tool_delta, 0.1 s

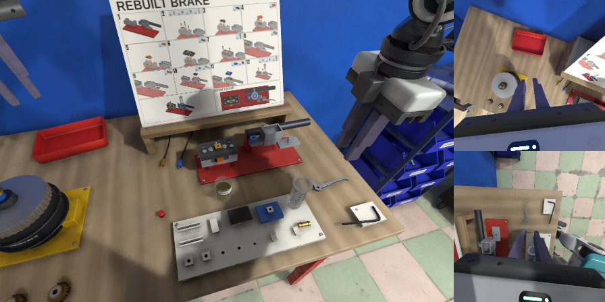R 242 311 289, 0 100 0, 16 0 -99, 24. L -341 196 308, -18 97 19, 71 -1 71, 20. Base. Head 0 48. Camera 482, 0 74 67, 100 0 0

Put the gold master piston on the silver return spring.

R499500500500500500500 L500499500500500500500 B500500501 E500500
